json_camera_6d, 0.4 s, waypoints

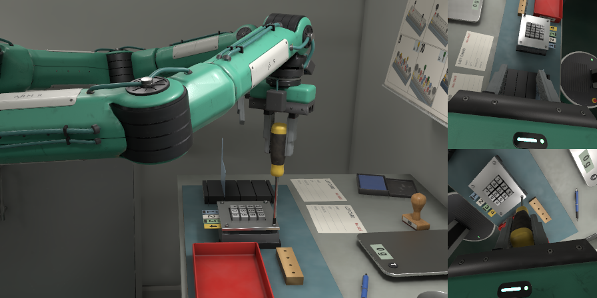R 102 -2 1138, -4 96 28, 91 15 -38, 29. L 73 -70 1389, 4 90 -44, -100 0 -8, 52. Base. Camera 559, 3 -95 -31
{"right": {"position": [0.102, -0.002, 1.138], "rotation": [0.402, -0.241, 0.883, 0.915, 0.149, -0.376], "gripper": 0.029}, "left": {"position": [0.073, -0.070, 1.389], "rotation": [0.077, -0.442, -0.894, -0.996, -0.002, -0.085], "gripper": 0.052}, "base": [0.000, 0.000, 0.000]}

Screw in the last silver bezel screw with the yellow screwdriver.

{"right": {"position": [0.102, 0.000, 1.138], "rotation": [0.514, -0.220, 0.829, 0.856, 0.183, -0.483], "gripper": 0.019}, "left": {"position": [0.073, -0.070, 1.389], "rotation": [0.079, -0.434, -0.897, -0.996, 0.001, -0.088], "gripper": 0.052}, "base": [0.000, 0.000, 0.000]}
